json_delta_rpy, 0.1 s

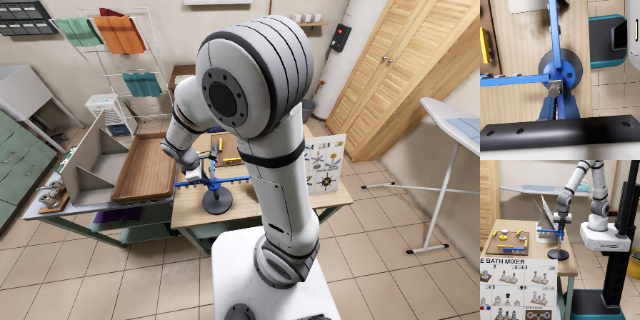R 361 223 195, 0 -22 -97, -100 2 0, 11. Base. Head -9 51. Camera -2 138 756, 62 -10 -78, -16 -99 0

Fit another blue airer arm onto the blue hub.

{"arm": {"position": {"x": 0.3, "y": 0.5, "z": -4.8}, "grip": 0.00}}
